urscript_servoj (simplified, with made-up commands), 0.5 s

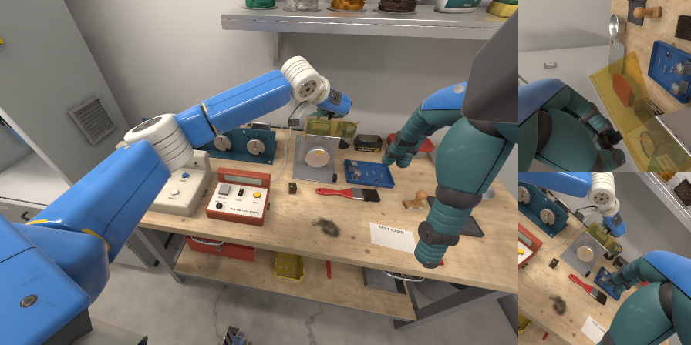R joints 133 77 -64 142 -63 93 -83, 295 -93 1336, 0 0 -100, 100 0 0, 96, tips 15 -12 123, 21 106 124, 4 106 125. L joints 75 30 -51 76 60 -49 -44, 745 -55 1179, 74 4 -67, -5 100 0, 3, tips 16 -35 124, 21 -55 125, 4 -50 125. Torso joints 699. Base. Camera 137 19 1492, 69 17 -70, 24 -97 0
right: servoj([2.3175, 1.3508, -1.1099, 2.4814, -1.1003, 1.6145, -1.4484])
right: rq_move(0)
right: set_thumb([0.015, -0.012, 0.123])
right: set_index([0.021, 0.106, 0.124])
right: set_middle([0.004, 0.106, 0.125])
left: servoj([1.3163, 0.5207, -0.8966, 1.3282, 1.0547, -0.8597, -0.7728])
left: rq_move(247)
left: set_thumb([0.016, -0.035, 0.124])
left: set_index([0.021, -0.055, 0.125])
left: set_middle([0.004, -0.050, 0.125])
set_torso([0.699])
set_base([0.000, 0.000, 0.0000])

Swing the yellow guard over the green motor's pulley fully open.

right: servoj([2.3185, 1.3539, -1.1080, 2.4845, -1.0975, 1.6140, -1.4474])
left: servoj([1.3171, 0.5196, -0.8963, 1.3344, 1.0438, -0.8558, -0.7653])
left: rq_move(234)
left: set_thumb([0.016, -0.032, 0.124])
left: set_index([0.021, -0.058, 0.124])
left: set_middle([0.004, -0.054, 0.125])
set_base([0.000, 0.000, -0.0003])
